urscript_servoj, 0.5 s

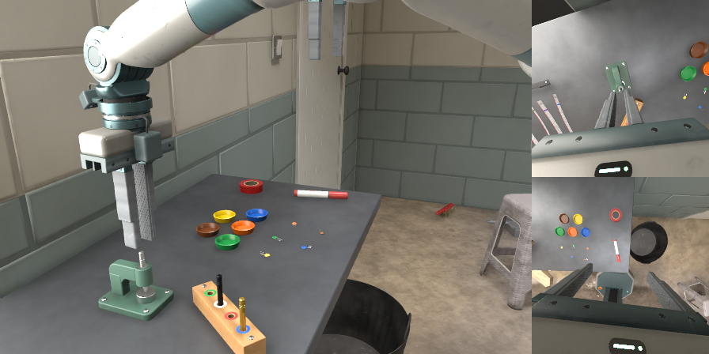R joints 118 13 -91 85 -63 98 -107, 574 4 356, 0 0 -100, 0 -100 0, 128. L joints -53 127 28 75 121 -67 4, 630 580 123, 1 0 -100, 0 -100 0, 19. Torso joints 693. Camera 174 1002 410, 47 -82 -32, -87 -49 -1
servoj([2.0568, 0.2346, -1.5806, 1.4845, -1.1076, 1.7096, -1.8606]) # right
rq_move(0) # right
servoj([-0.9282, 2.2176, 0.4819, 1.3104, 2.1078, -1.1732, 0.0701]) # left
rq_move(218) # left
set_torso([0.693])

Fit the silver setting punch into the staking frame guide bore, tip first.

servoj([2.0565, 0.2333, -1.5808, 1.4826, -1.1080, 1.7098, -1.8615]) # right
servoj([-0.8190, 2.2361, 0.4933, 1.2725, 2.1336, -1.3128, 0.0499]) # left
